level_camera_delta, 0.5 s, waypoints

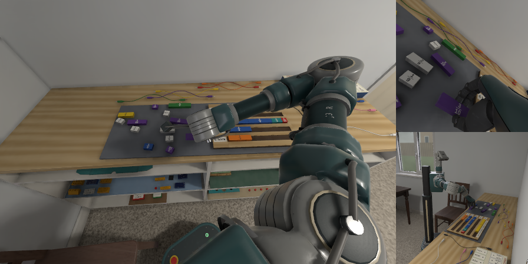R -4 479 356, 1 100 4, -3 -4 100, 21, tips 15 28 124, 24 64 126, 6 64 125, -9 41 58, -21 41 52. Base. Head -32 52. Camera 543, 0 79 61, 100 0 0

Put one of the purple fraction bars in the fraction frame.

R623497559501499501485t502518495i498489497m500491497r499501499l500500499 B500500500
